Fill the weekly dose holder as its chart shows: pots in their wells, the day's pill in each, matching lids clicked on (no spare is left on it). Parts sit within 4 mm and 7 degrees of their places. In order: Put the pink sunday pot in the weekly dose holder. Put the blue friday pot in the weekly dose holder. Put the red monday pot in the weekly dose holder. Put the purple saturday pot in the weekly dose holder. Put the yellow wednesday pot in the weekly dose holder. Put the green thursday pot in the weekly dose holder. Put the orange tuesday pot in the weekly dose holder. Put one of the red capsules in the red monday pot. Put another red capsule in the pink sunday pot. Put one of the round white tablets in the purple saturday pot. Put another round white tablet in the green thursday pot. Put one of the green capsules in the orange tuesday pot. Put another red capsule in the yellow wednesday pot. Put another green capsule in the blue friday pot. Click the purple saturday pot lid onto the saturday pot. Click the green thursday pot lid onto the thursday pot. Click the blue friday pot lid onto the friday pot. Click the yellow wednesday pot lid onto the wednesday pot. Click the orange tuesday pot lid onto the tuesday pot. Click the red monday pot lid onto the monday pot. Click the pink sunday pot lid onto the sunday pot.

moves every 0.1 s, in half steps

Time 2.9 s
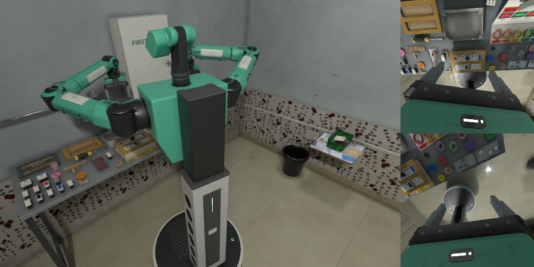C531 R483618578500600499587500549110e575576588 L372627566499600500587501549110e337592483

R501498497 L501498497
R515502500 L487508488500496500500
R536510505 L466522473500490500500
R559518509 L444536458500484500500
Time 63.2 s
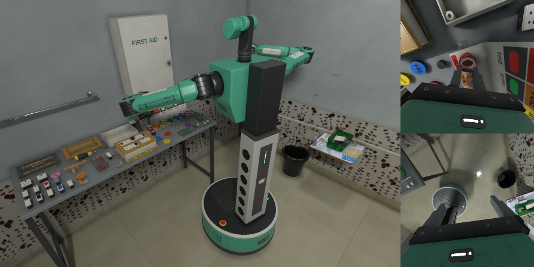C531 R594636668500600500587500550110e685592650 L399698608499600500475500597026e406621518

L499500498
hold
hold
L497502499
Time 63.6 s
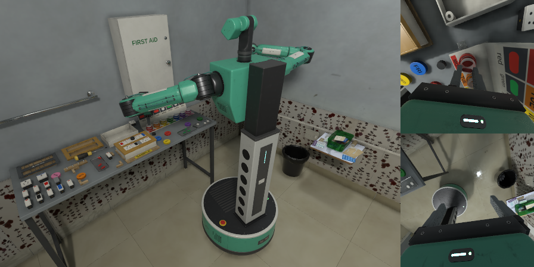C531 R594636668500600500587500550110e685592650 L399698608499600500475500597026e406621518

L495506498500502500509
hold
hold
L499498498
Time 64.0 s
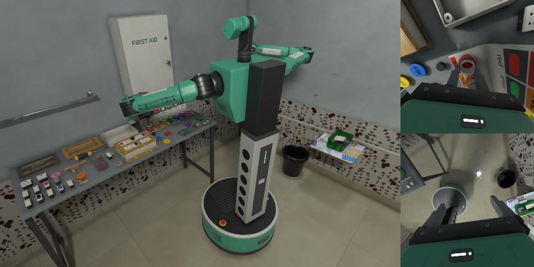C531 R594636668500600500587500550110e685592650 L398699608499600500476500597035e406621518

L498496494500498500500
L488478481500494500500
L474460463500488500500
L458462437500484500500
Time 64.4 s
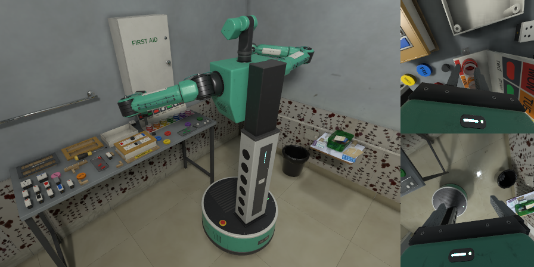C531 R594636668500600500587500550110e685592650 L394694603499600500470500595035e406619514

L444478419500482500497
L437490411500480500500
L436496409499480498500
L436500409500478500500
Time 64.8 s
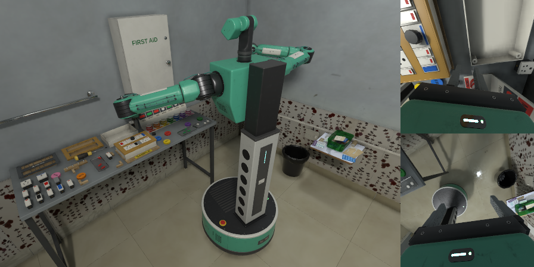C531 R594636668500600500587500550110e685592650 L381692584500600500457500590032e407613499

L436500409500478500500
L438498409500478500500
L438498409500478500500
L436498409500478500500
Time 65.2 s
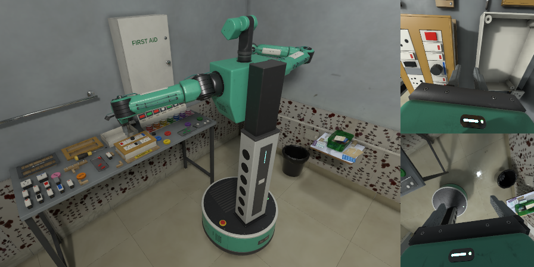C531 R594636668500600500587500550110e685592650 L367692564500600500442500582032e409608487

L436498409500478500500
L436498409500478500500
L436498409500478500500
L437498411500478500500
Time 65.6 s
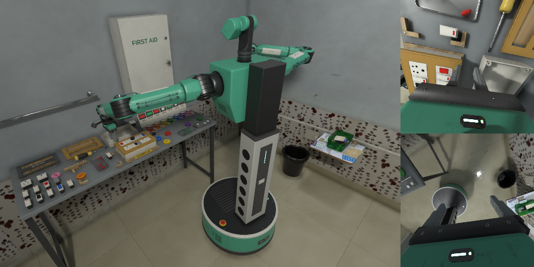C531 R594636668500600500587500550110e685591650 L353692544501600500429500571032e412604480

L437500411498478501500
L439502410498480501500
L439508412500482500500
L449524426501482502500
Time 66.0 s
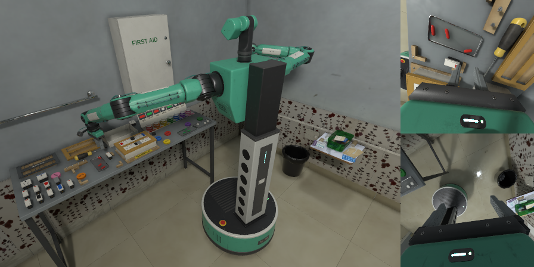C531 R594636668500600500587500550110e685591650 L339694525501600500419500559032e412604479

L463536444499484503500
L479528470498490501500
L494512490
hold
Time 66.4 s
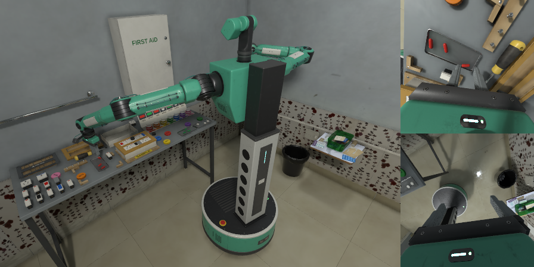C531 R594636668500600500587500550110e685591650 L335699519501600500416501554032e411607481

hold
hold
hold
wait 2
L504496500
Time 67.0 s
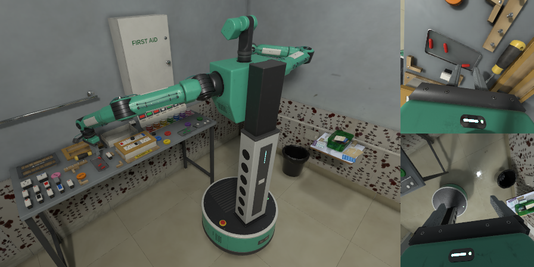C531 R594636668500600500587500550110e685591650 L335699519501600500416501554032e411607481

hold
hold
hold
L504500500501492502500
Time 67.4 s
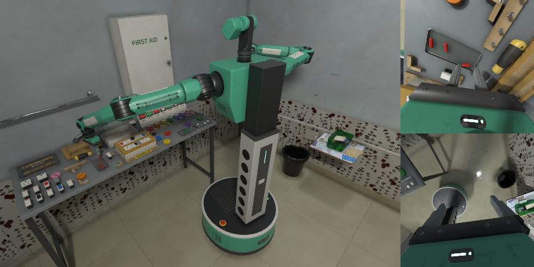C531 R594636668500600500587500550110e685591650 L335699520501600500416501554032e412607481

L506504500501484502500
L506506500500478500500
L506510500500474500500
L506526500500478500500e496502512
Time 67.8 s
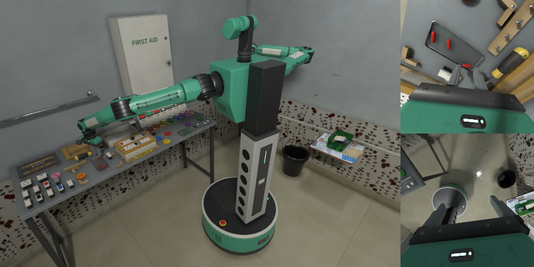C531 R594636668500600500587500550110e685591650 L336702520500600500408500539032e412607481

L506540498500488500500e493510520
L502538499e498520516
L504532499501498502500e496516512
L503516497e497508508
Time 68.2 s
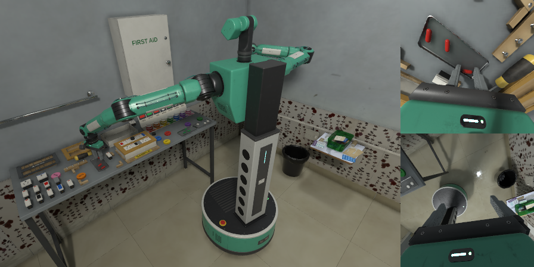C531 R594636668500600500587500550110e685592650 L337709519500600500406500535031e411609484

L502506499
L502506499500500500491
hold
hold
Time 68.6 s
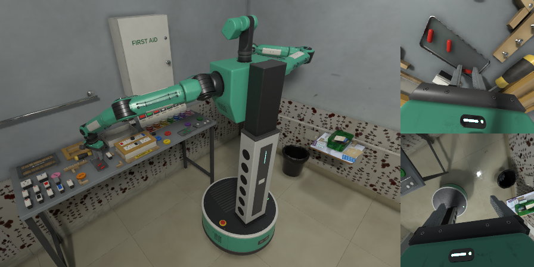C531 R594636668500600500587500550110e685591650 L337709519500600501406500535026e411610484

hold
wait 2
L503476503
L510444509500502500500
L522418523500504500500
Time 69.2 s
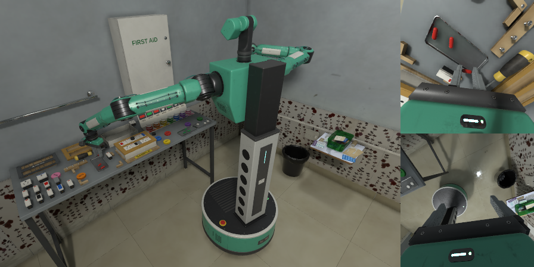C531 R593636668500600500587500550110e685592650 L338702521500600500407500536026e411607481

L540416540500506500500
L555436558500510500500
L567460572500514500500
L572482579499514498500
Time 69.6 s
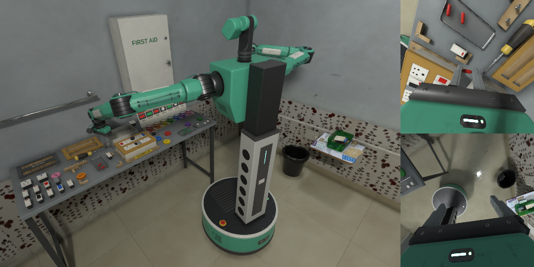C531 R594636668500600500587500550110e685591650 L350690535499600500410499543026e414601475

L573494581499514498500
L573498581500514500500
L575498580502514499500
L574498578502514499500
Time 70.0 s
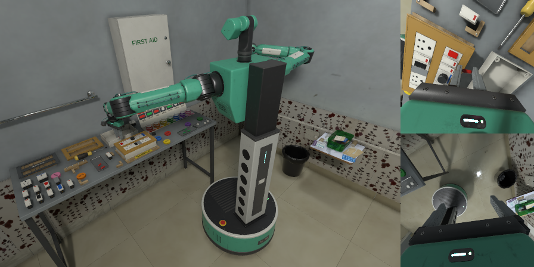C531 R594636668500600500587500550110e685591650 L365690552500600500415499552026e413602478

L573498581500514500500
L573498581500512500500
L575498580499512498500
L572498579499514498500
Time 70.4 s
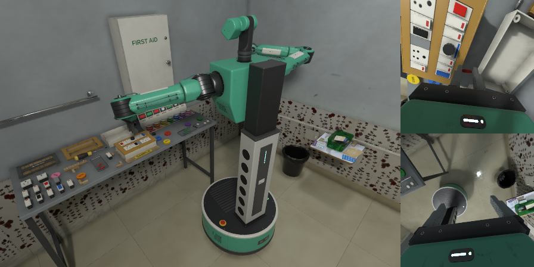C531 R594636668500600500587500550110e685591650 L381690570500600500420500560026e410607485

L572498579500514500500e485520553
L572498579502514499500
L573498581502514499500
L575500580500514500500
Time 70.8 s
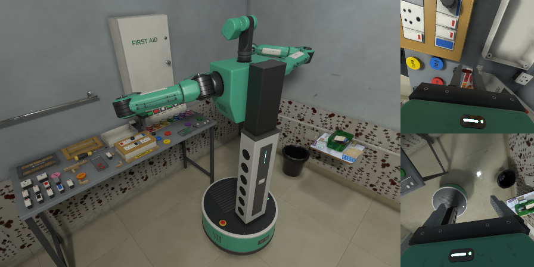C531 R594636668500600500587500550110e685592650 L396690588500600500427500568026e407612496

L572498579500514500500
L572498579500512500500
L572498579500512500500
L573498581500514500500
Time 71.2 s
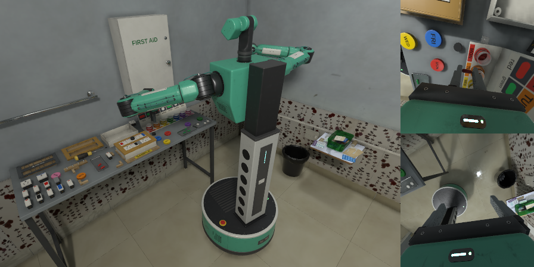C531 R594636668500600500587500550110e685592650 L412690606500600500434500575026e406618512

L573498581502514499500
L572500579502514499500e508518590
L572500579500514500500
L572498579500514500500
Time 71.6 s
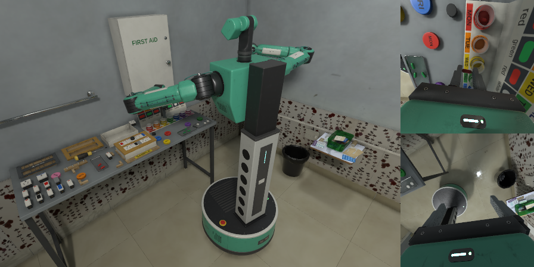C531 R594636668500600500587500550110e685592650 L427690624500600500442500582026e407622531

L572498577500512500500
L572496579500512500500
L572498579500514500500
L572500579503514501500
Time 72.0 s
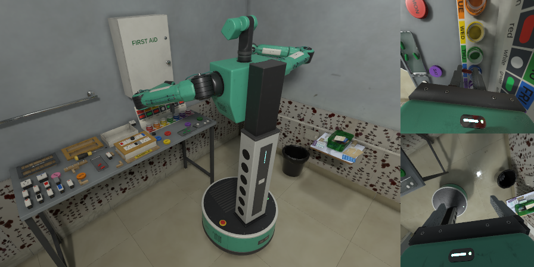C531 R594636668500600500587500550110e685592650 L443691641500600499451501587026e413626551

L570498580503514501500
L570498580502514499500
L570498578500512500500
L572504577500512500500
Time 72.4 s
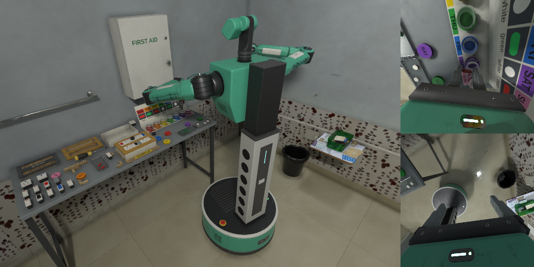C531 R594636668500600500587500550110e685592650 L458691659500600499460501591026e423628570

L569510576502512499500
L557524563502510499500
L543534548503510501500
L522528523
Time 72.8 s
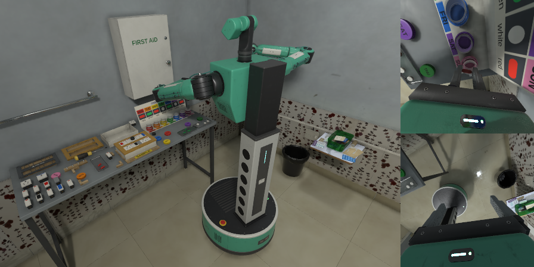C531 R594636668500600500587500550110e685592650 L469697672500600499467500594026e435630585

L507512506
hold
hold
hold
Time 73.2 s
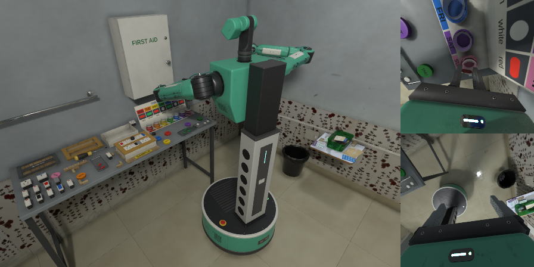C531 R594636668500600500587500550110e685592650 L470697672500600500467500594026e437631586

hold
hold
hold
L496500495
hold
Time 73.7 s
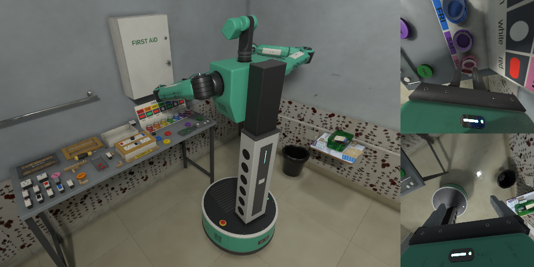C531 R594636668500600500587500550110e685592650 L469698672500600500467500594026e437631586

hold
hold
L491498499
L486500501500500500510
L488500503500500500509
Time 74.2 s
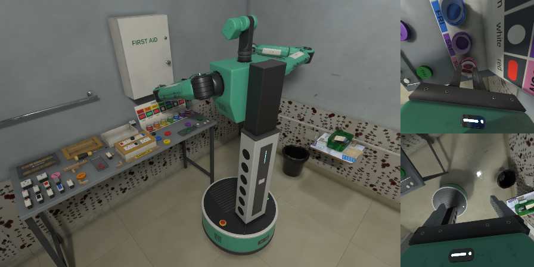C531 R594636668500600500587500550110e685592650 L468698673500600500467500594029e436631585

hold
hold
L502496495
L506490487500508500500
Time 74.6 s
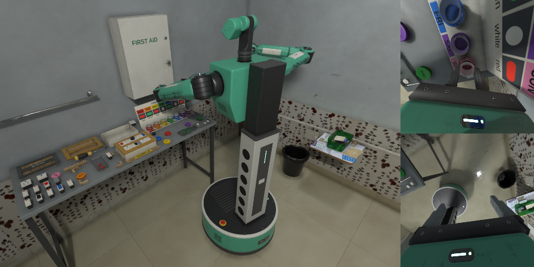C531 R594636668500600500587500550110e685592650 L467698673500600500467500594035e436631586

L515484477500516500500
L532484455500524500500
L548488436499528498492
L553492423499528498500
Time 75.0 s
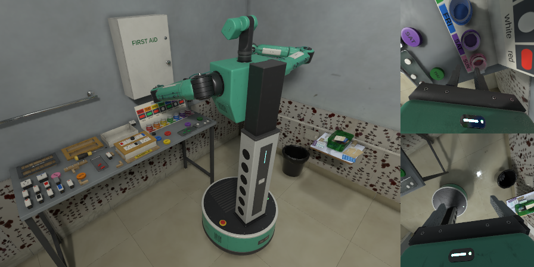C531 R594636668500600500587500550110e685592650 L474695664500600500483500598026e432630581

L556496420500526500500
L556498420500528500500
L557498421499530498500
L557500421499530498500
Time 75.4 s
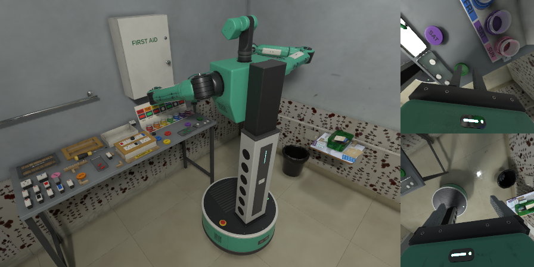C531 R594636668500600500587500550110e685592650 L486695648500600500504500600027e428632576

L557500421499528498500
L557502421500528500500
L552508425498528501500
L539514441497526499500
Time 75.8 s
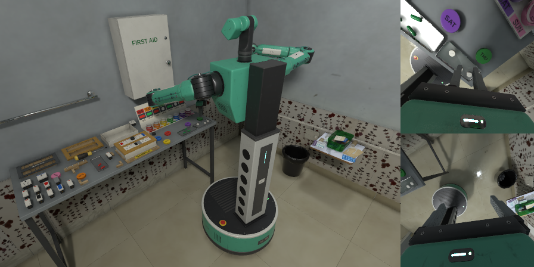C531 R594636668500600500587500550110e685592650 L498696632500600500525500597027e427634573

L528516461499522498500
L513512480500514500500
L503506492
L501502497
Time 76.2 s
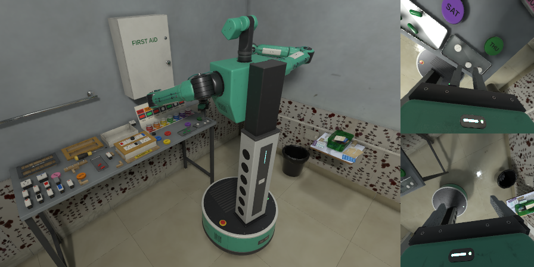C531 R594636668500600500587500550110e685592650 L502699627500600500536500593027e428635572

hold
hold
hold
L504502499501510497500
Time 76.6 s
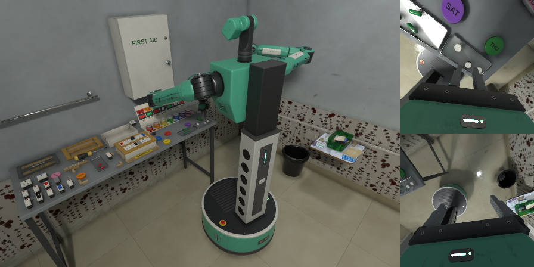C531 R594636668500600500587500550110e685592650 L503699627500600500536500593027e428635573

L508508499501520497500
L508524499500522500500
L509540501500520500500
L506546500500512500500
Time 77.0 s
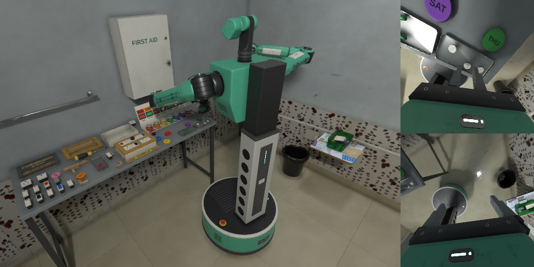C531 R594636668500600500587500550110e685592650 L505705627501600499550500587027e429637574

L501542497
L499524496
L501506497502500499500
hold
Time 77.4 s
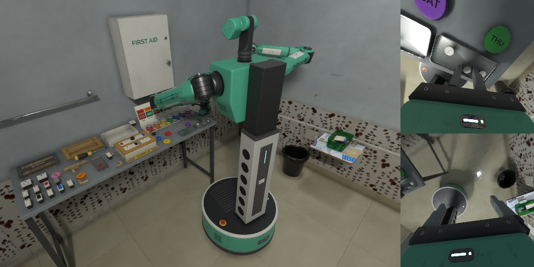C531 R594636668500600500587500550110e685592650 L505710627501600500551500586027e430639573

L499498498500500500490
hold
hold
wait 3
L496474500
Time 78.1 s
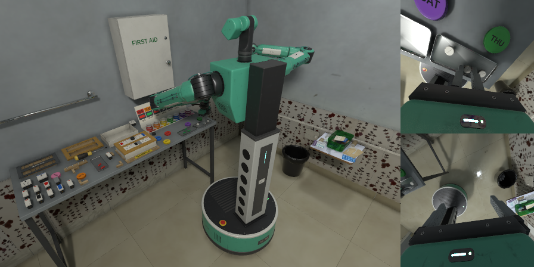C531 R594636668500600500587500550110e685592650 L505710627500600500551500586019e430639573

L487448505
L470436521
L449440535
L436456549
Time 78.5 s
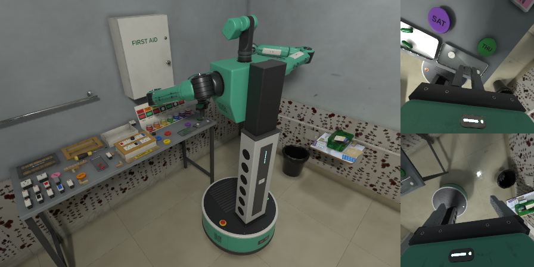C531 R594636668500600500587500550110e685592650 L498698632501600500551500586019e427632573

L427476555
L423490556
L422496557
L422498559503500501500
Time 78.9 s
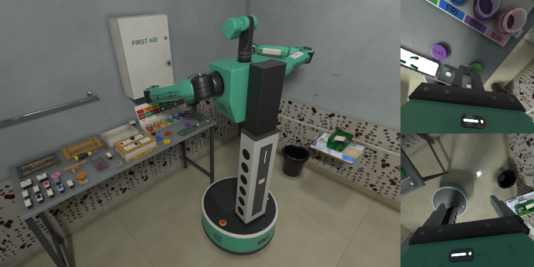C531 R594636668500600500587500550110e685592650 L482695644501600499551500586019e424627572

L424498558
L422500559
L423502556
L434508550
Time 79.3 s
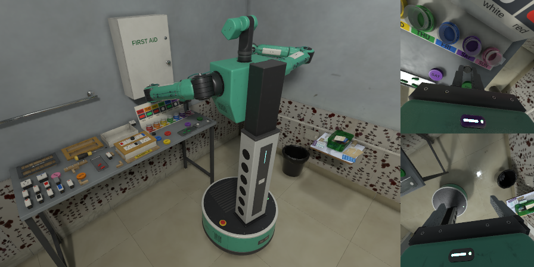C531 R594636668500600500587500550110e685592650 L465695657500600500551500586019e425625574

L445512541
L468510521
L487506505
hold
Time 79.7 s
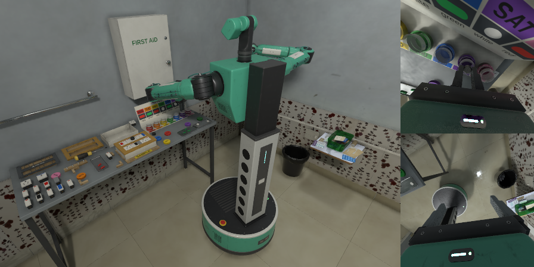C531 R594636668500600500587500550110e685592650 L458698663500600500551500586019e426625577

L501500497
hold
hold
L499498498500500500509
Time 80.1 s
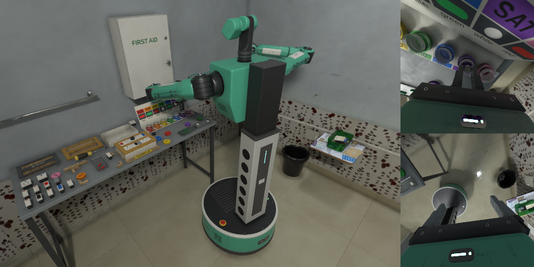C531 R594636668500600500587500550110e685592650 L458698663500600500551500586019e426626577

hold
hold
hold
L503496492
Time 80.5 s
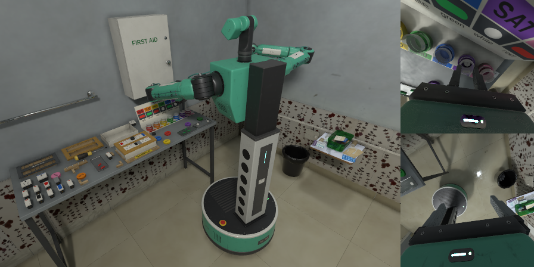C531 R594636668500600500587500550110e685592650 L458698663500600500551500586028e427626577

L518488474502504499500
L535482452502508499500
L552484430500508500500
L564490417500508500503
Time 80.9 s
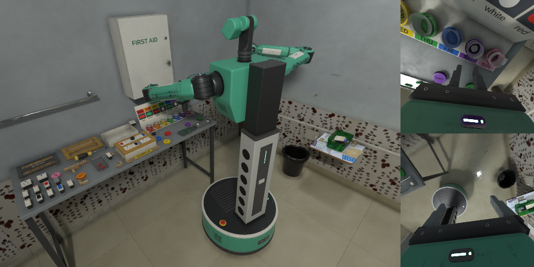C531 R594636668500600500587500550110e685592650 L467695652500600501555499583028e423625572

L568496411500510500500
L570500410498510501500
L568502411498510501500
L567504413499508498500
